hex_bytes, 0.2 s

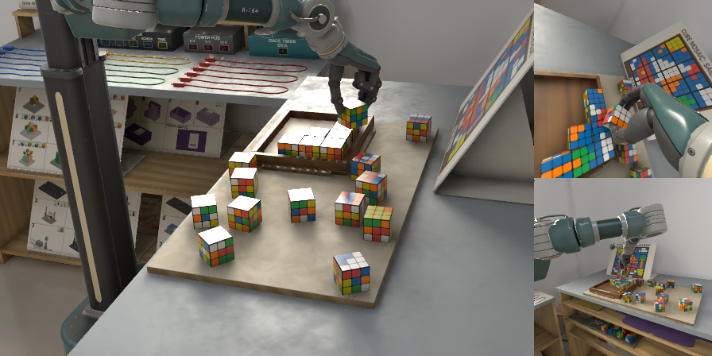R 131 536 1333, -1 100 -1, 86 1 51, 38, tips 15 20 124, 24 73 126, 6 73 125, -10 43 55, -22 42 50. Base. Camera 657, -3 46 89, 100 6 0

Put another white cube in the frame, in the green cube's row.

9887F382C8147F74DAC3A800800800800800800800800800800800800800800800800800800
